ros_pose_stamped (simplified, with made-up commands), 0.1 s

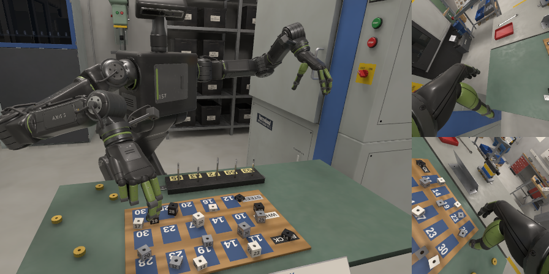R 468 -380 153, 0 1 -100, 100 -7 0, 68, tips 15 4 124, 24 86 126, 6 89 125, -10 40 66, -21 39 60. L 501 328 337, 0 0 -100, -100 0 0, 96, tips 15 12 123, 21 -106 124, 4 -106 125, -13 -107 122, -28 -104 102. Base. Camera 880 -625 480, -65 68 -34, 72 69 3
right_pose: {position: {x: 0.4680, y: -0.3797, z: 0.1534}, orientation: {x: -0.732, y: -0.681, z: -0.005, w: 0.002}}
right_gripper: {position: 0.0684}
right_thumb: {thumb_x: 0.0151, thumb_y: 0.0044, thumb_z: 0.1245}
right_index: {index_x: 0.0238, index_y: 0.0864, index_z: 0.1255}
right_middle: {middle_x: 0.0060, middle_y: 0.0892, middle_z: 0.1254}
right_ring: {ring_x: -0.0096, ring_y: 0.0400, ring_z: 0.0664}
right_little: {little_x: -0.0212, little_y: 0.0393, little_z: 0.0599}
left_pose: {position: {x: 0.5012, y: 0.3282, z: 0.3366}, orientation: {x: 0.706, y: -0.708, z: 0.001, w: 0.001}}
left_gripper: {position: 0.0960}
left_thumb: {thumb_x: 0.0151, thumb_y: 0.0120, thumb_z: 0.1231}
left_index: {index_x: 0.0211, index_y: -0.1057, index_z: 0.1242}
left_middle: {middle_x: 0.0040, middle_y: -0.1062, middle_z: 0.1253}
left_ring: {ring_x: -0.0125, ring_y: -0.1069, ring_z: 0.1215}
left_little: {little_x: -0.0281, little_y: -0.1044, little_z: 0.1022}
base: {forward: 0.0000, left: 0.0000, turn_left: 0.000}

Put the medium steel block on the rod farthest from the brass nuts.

right_pose: {position: {x: 0.4685, y: -0.3807, z: 0.1067}, orientation: {x: -0.732, y: -0.681, z: -0.005, w: 0.001}}
right_gripper: {position: 0.0484}
right_thumb: {thumb_x: 0.0151, thumb_y: 0.0159, thumb_z: 0.1244}
right_index: {index_x: 0.0238, index_y: 0.0747, index_z: 0.1255}
right_middle: {middle_x: 0.0060, middle_y: 0.0773, middle_z: 0.1254}
right_ring: {ring_x: -0.0096, ring_y: 0.0400, ring_z: 0.0662}
right_little: {little_x: -0.0211, little_y: 0.0394, little_z: 0.0600}
left_pose: {position: {x: 0.5012, y: 0.3283, z: 0.3366}, orientation: {x: 0.707, y: -0.708, z: 0.001, w: 0.001}}
base: {forward: 0.0001, left: 0.0000, turn_left: 0.000}
